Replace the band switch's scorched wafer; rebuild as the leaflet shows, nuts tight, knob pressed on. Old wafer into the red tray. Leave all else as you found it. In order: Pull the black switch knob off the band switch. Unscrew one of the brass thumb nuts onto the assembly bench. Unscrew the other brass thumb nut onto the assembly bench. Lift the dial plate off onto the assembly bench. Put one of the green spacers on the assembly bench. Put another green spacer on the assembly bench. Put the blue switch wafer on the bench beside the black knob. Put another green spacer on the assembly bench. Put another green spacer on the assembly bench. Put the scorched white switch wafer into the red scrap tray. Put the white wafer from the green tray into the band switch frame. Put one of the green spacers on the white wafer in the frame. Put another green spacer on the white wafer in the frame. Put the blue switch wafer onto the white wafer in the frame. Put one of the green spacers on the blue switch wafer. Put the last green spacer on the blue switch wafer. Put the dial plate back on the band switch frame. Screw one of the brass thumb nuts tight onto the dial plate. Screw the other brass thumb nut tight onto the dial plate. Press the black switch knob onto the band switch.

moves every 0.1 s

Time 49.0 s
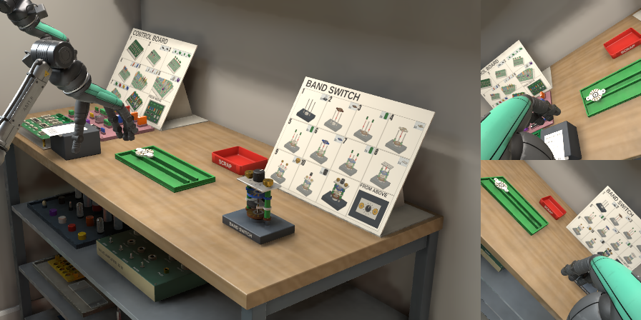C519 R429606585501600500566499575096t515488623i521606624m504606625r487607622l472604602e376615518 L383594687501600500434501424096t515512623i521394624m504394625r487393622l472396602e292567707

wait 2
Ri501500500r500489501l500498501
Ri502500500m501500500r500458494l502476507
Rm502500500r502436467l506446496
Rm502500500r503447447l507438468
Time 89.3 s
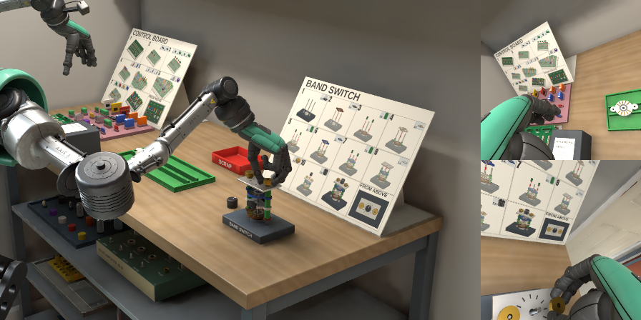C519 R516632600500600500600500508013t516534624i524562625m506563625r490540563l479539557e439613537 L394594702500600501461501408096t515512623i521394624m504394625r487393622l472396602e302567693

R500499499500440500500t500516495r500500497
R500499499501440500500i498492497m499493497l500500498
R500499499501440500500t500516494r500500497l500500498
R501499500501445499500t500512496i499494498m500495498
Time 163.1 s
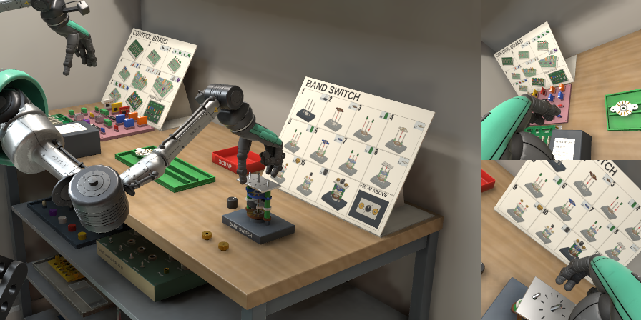C519 R511633607501600500580500561064t515507625i524586625m506586625r490540566l479539559e437618537 L395594702500600501461501408096t515512623i521394624m504394625r487393622l472396602e302567693

R500510500
R499505500
hold
hold
R500500500t500501500i500497500m500497500
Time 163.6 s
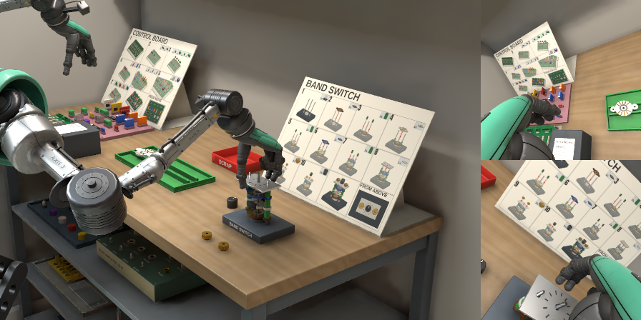C519 R511635607501600500580500561064t515507625i524586625m506586625r490540566l479539559e436619536 L395594702500600501461501408096t515512623i521394624m504394625r487393622l472396602e302567693

Rt500506500i500491500m500492500
Rt500510500i500488500m500488500
Rt500510500i500495500m500495500
Rt500498500i499499500m500499500
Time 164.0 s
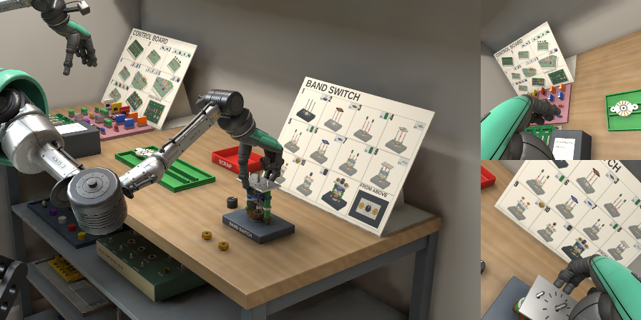C519 R511635607501600500580500561051t515513625i524579626m506579626r490540566l479539559e436619536 L395594702500600501461501408096t515512623i521394624m504394625r487393622l472396602e302567693

Rt501502500i499498500m500498499r500500499
Rt501507499i499495499m500495498r500500497l500500498
Rt501512498i499492499m500492498l501500497
Rr500500497
Rt501513498i499490499m500490498r500500497l501501497
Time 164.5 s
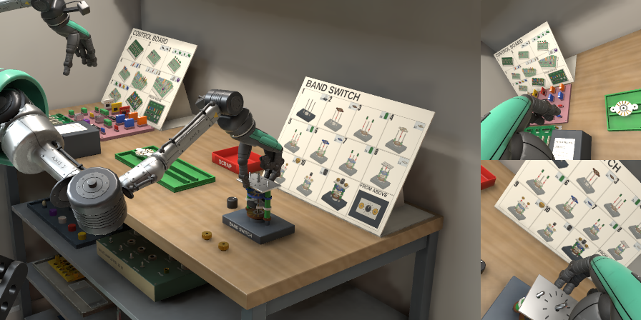C519 R511635607501600500580500561048t515516624i523579625m506579625r490540563l479539557e436619536 L395594702500600501461501408096t515512623i521394624m504394625r487393622l472396602e302567693

hold
Rr500500497l500500498
Rr500500497l500500498
Ri500492499m500492499l500500498
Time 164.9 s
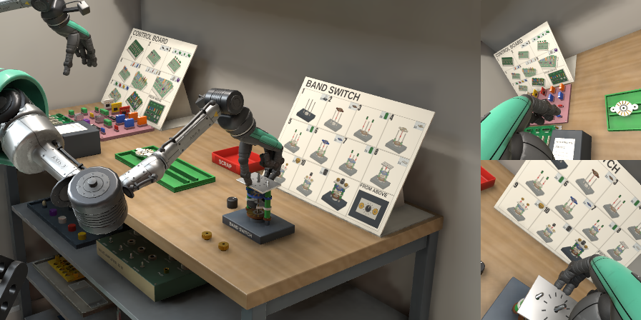C519 R511635607501600500580499561042t515520624i523578625m506578625r491540560l479540554e437619537 L395594702500600501461501408096t515512623i521394624m504394625r487393622l472396602e302567693

Rr500501497l500501498
Rl500501498
hold
R500499499500500500500r499501499l500501499
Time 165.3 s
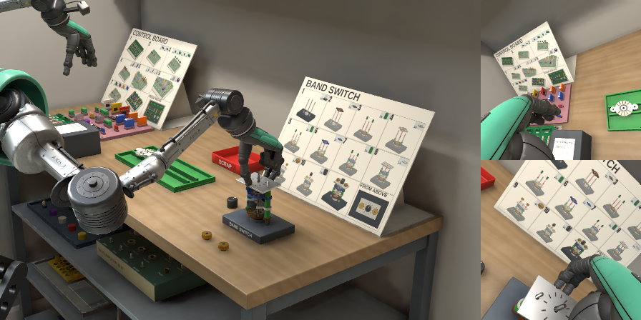C519 R511635607501600500580499560042t516520624i524577625m506578625r491541557l479541552e437619537 L395594702500600501461501408096t515512623i521394624m504394625r487393622l472396602e302567693

hold
R499500499
Rr500502499
R499499499
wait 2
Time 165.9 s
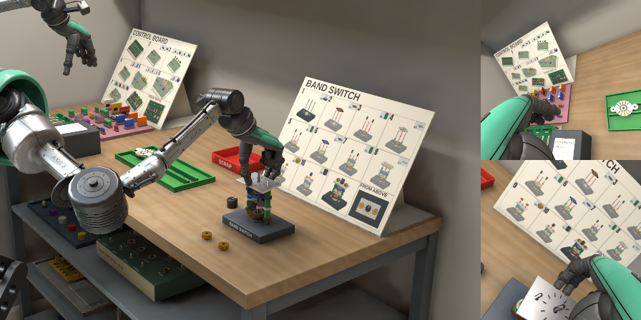C519 R512634607501600500580499560042t516520624i524577625m506577625r490543556l478541551e437619537 L395594702500600501461501408096t515512623i521394624m504394625r487393622l472396602e302567693

hold
Ri499494499m500494498
Rt500504500i500497500m500497500
Rt500499500i500501500m500500501
Rm500501500
Rt500498500i500502500m500501500
R500500500t500497500i500502500m500502499
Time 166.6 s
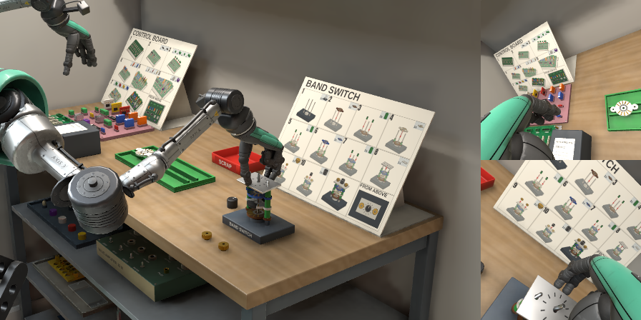C519 R512634607501600500580499560045t516519624i524579625m506579626r490543556l478541551e437619537 L395594702500600501461501408096t515512623i521394624m504394625r487393622l472396602e302567693

Rt500496500i500503500m500503500
Rt500489500i500508500m500509499r500499502l500498502
Ri500506500m500507500r500498506l500498505
Rt499493500m500504500r500498504l501498505
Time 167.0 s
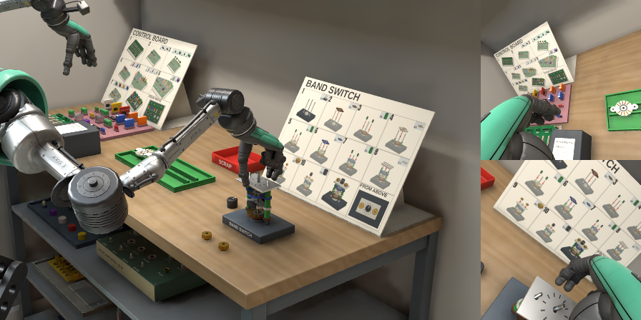C519 R512634607501600500580499560060t516510624i524585625m506586625r490542558l478540553e437619537 L395594702500600501461501408096t515512623i521394624m504394625r487393622l472396602e302567693

Rr500497504l500500503
Rr500499505l500500502
Rt500499500l500500502
R499501499
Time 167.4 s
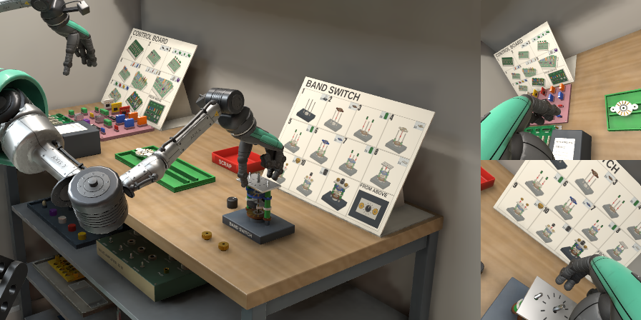C519 R512634607501600500580499560064t515508624i524586625m506586626r490540564l478539557e437619537 L395594702500600501461501408096t515512623i521394624m504394625r487393622l472396602e302567693

R498504499t500502500i500499500m500499500r500500502l501500503
R498505499500499501500t500508500i500494500m500494500
R499503499t500512500i500488500m500488500
R500501499500500500500t500504500i499498500m500498499
